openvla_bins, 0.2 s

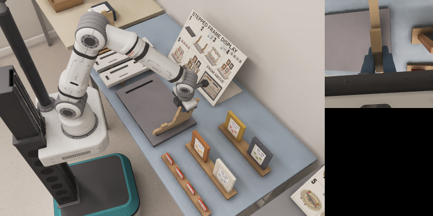R 90 -1 1344, 0 42 91, 52 77 -36, 12. Base. Camera 1252, 0 -60 -80

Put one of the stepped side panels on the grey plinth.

124 124 132 120 135 123 0 128 128 128
